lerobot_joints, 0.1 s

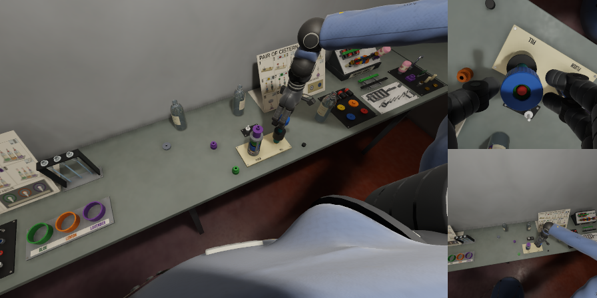R joints 99 69 -120 115 -69 -6 13, 600 -490 189, 0 0 -100, -51 86 0, 53, tips 0 -38 177, 15 37 178, -15 37 178. Torso joints 907. Base. Head -21 57. Camera 122 -34 889, 51 -19 -84, -36 -93 0
{"j1.pos": 99.0, "j2.pos": 69.1, "j3.pos": -120.4, "j4.pos": 114.5, "j5.pos": -68.6, "j6.pos": -6.3, "j7.pos": 12.8, "grip.pos": 34, "thumb_x.pos": 0.0, "thumb_y.pos": -38.4, "thumb_z.pos": 176.7, "index_x.pos": 15.2, "index_y.pos": 36.5, "index_z.pos": 178.0, "middle_x.pos": -15.2, "middle_y.pos": 36.7, "middle_z.pos": 178.3, "t1.pos": 907.0, "forward.pos": 0.0, "left.pos": 0.0, "turn_left.pos": 0.0, "pan.pos": -20.8, "tilt.pos": 56.7}

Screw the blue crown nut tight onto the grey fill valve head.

{"j1.pos": 100.3, "j2.pos": 68.7, "j3.pos": -122.1, "j4.pos": 114.5, "j5.pos": -67.9, "j6.pos": -5.9, "j7.pos": -10.3, "grip.pos": 34, "thumb_x.pos": 0.0, "thumb_y.pos": -38.4, "thumb_z.pos": 176.8, "index_x.pos": 15.2, "index_y.pos": 36.1, "index_z.pos": 178.0, "middle_x.pos": -15.2, "middle_y.pos": 36.8, "middle_z.pos": 178.2, "t1.pos": 906.7, "forward.pos": 0.0, "left.pos": 0.0, "turn_left.pos": 0.0, "pan.pos": -20.6, "tilt.pos": 56.7}
